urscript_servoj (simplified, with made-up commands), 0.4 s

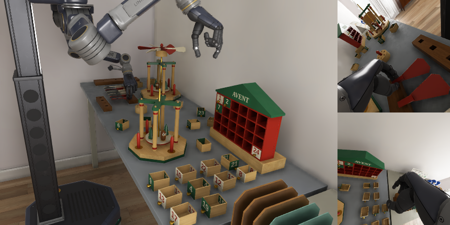R joints 89 84 -49 76 65 -91 6, 404 -622 443, 0 0 -100, 86 -50 0, 22, tips 15 21 124, 15 73 126, 7 43 74, -10 40 66, -21 39 59. L joints 68 49 -97 77 88 -69 -89, 410 218 43, 3 1 -100, 6 100 1, 7, tips 15 -36 124, 24 -58 125, 6 -58 125, -10 -40 61, -21 -40 55. Torso joints 648. Base. Camera -63 -1313 568, 41 83 -37, 90 -43 4
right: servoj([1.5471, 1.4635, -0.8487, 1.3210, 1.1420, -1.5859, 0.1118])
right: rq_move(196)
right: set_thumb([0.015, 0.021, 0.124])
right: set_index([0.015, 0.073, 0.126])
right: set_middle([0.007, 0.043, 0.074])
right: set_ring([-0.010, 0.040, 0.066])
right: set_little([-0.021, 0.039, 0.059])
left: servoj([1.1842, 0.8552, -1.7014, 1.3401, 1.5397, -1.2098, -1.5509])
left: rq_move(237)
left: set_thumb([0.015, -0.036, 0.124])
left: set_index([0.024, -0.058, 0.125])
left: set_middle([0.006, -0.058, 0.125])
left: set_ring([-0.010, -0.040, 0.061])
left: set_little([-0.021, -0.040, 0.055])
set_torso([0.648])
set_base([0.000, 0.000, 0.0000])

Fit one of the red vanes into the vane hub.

right: servoj([1.5474, 1.4618, -0.8496, 1.3221, 1.1411, -1.5848, 0.1119])
right: rq_move(195)
right: set_index([0.016, 0.073, 0.125])
right: set_ring([-0.010, 0.040, 0.065])
left: servoj([1.1991, 0.9046, -1.6915, 1.4146, 1.5622, -1.2398, -1.4908])
left: rq_move(255)
left: set_thumb([0.016, -0.050, 0.119])
left: set_index([0.023, -0.051, 0.123])
left: set_middle([0.006, -0.051, 0.122])
left: set_ring([-0.010, -0.041, 0.058])
left: set_little([-0.021, -0.040, 0.053])
set_base([0.000, 0.000, -0.0003])
